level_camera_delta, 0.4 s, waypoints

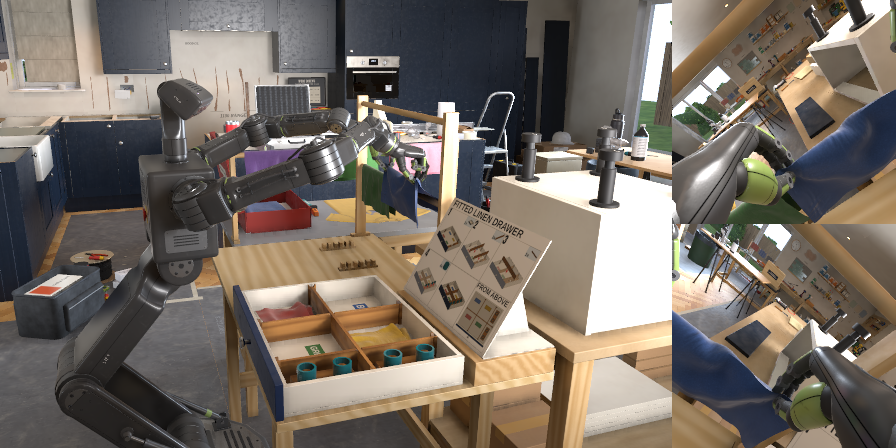R 235 358 1692, 29 95 12, 88 -31 36, 0, tips 15 41 123, 23 54 125, 6 56 125, -10 43 56, -22 42 51. L 168 360 1898, 30 95 8, -92 31 -24, 0, tips 16 -43 123, 24 -55 125, 6 -54 124, -10 -43 56, -22 -42 51. Base. Camera 717, 0 28 96, 100 0 0

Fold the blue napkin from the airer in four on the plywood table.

R460498491498500506500t501512495i499493497m499493497r500500500l500500500 L460498491498500505501t500488495i498507498m500504498r500500500l501500500 B500500500
